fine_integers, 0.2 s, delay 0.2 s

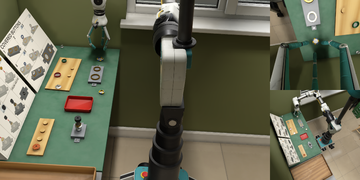R 387 -562 97, 0 0 -100, 77 -63 0, 52, tips 0 -33 199, 28 16 200, -28 16 200. Base. Camera 152 1111 1120, 1 -78 -62, -100 -5 4
38653,-56241,9686,-28375,-13413,2,5162,0,-3260,19938,2760,1640,19951,-2784,1565,19952,0,0,0

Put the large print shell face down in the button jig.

38606,-56233,6091,-28367,-13420,-27,5199,0,-3320,19956,2786,1665,19957,-2816,1575,19958,4,0,-1
